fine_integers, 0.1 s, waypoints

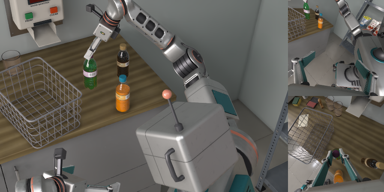R 756 -446 238, 45 10 -89, 20 -98 0, 26. L 436 78 245, -13 -80 -58, -99 7 14, 144. Camera 14 744 1243, 29 -69 -66, -91 -42 4
75592,-44594,23804,-29862,-3056,-7361,2647,43563,7818,24457,16164,-16088,6756,14400

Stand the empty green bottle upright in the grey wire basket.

75580,-42084,32190,-29625,-2739,-8484,2451,43563,7850,24450,16166,-16086,6758,14400
